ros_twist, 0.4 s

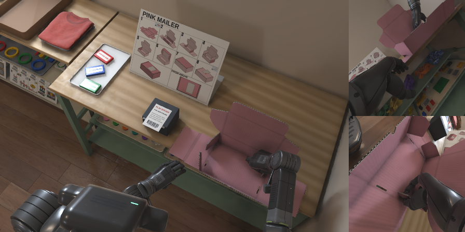R 582 -220 766, 22 -31 -93, 14 95 -28, 22, tips 10 31 124, 19 45 118, 4 92 124, -10 40 106, -27 75 108. L 421 75 713, 57 -15 -81, -72 38 -58, 66, tips 15 -6 124, 21 -87 126, 4 -87 126, -12 -88 122, -27 -90 109. Base. Camera -14 -135 1924, 48 25 -84, 47 -88 1

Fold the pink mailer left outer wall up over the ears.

right_twist: {linear: {x: 0.000, y: -0.002, z: -0.001}, angular: {x: 0.00, y: 0.00, z: 0.00}}
right_gripper: {position: 0.007}
right_thumb: {thumb_x: 0.000, thumb_y: 0.000, thumb_z: 0.000}
right_index: {index_x: 0.000, index_y: 0.000, index_z: 0.000}
right_middle: {middle_x: 0.000, middle_y: 0.000, middle_z: 0.000}
right_ring: {ring_x: 0.000, ring_y: 0.000, ring_z: 0.000}
right_little: {little_x: 0.000, little_y: 0.000, little_z: 0.000}
left_twist: {linear: {x: 0.051, y: -0.012, z: -0.086}, angular: {x: 0.00, y: -0.18, z: 0.30}}
left_gripper: {position: 0.066}
left_thumb: {thumb_x: 0.000, thumb_y: 0.000, thumb_z: 0.000}
left_index: {index_x: 0.000, index_y: 0.000, index_z: 0.000}
left_middle: {middle_x: 0.000, middle_y: 0.000, middle_z: 0.000}
left_ring: {ring_x: 0.000, ring_y: 0.000, ring_z: 0.000}
left_little: {little_x: 0.000, little_y: 0.000, little_z: 0.000}
cmd_vel: {linear: {x: 0.000, y: 0.000}, angular: {z: 0.000}}
